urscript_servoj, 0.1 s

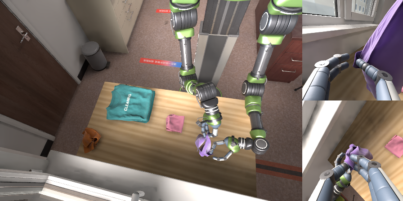R joints -22 26 119 7 -86 157, 615 -16 1142, 40 0 -92, -68 -67 -30, 0, tips 0 -6 146, 12 3 148, -12 2 147. L joints 4 22 74 79 -98 14, 680 48 996, 60 -76 -26, -79 -61 -1, 16, tips 0 17 145, 12 -16 147, -12 -16 147. Torso joints 649. Base. Camera 881 -146 2022, -41 -20 -89, -21 97 -11
servoj([-0.3773, 0.4476, 2.0822, 0.1292, -1.4989, 2.7425]) # right
rq_move(255) # right
set_thumb([0.000, -0.006, 0.146]) # right
set_index([0.012, 0.003, 0.148]) # right
set_middle([-0.012, 0.002, 0.147]) # right
servoj([0.0762, 0.3895, 1.2842, 1.3809, -1.7160, 0.2384]) # left
rq_move(223) # left
set_thumb([0.000, 0.017, 0.145]) # left
set_index([0.012, -0.016, 0.147]) # left
set_middle([-0.012, -0.016, 0.147]) # left
set_torso([0.649])
set_base([0.000, 0.000, 0.0000])

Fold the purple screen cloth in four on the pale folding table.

set_thumb([0.000, 0.013, 0.136]) # right
set_index([0.012, -0.013, 0.140]) # right
set_middle([-0.012, -0.012, 0.140]) # right
servoj([0.0742, 0.3835, 1.2881, 1.3796, -1.7149, 0.2360]) # left
rq_move(242) # left
set_thumb([0.000, 0.012, 0.145]) # left
set_index([0.012, -0.011, 0.147]) # left
set_middle([-0.012, -0.010, 0.147]) # left
set_base([0.000, 0.000, 0.0002])
